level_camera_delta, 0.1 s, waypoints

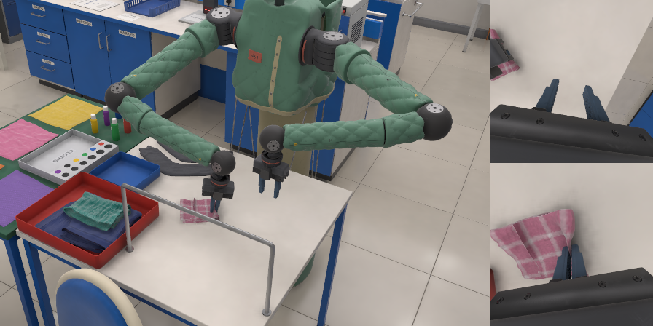R -65 1228 1519, -14 99 0, 99 14 5, 4. L 124 1071 1428, 0 100 1, 87 0 -49, 44. Base. Camera 1242, 2 56 83, 100 -4 0

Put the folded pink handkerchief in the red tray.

R498501500499501500502 L500500500 B500500500
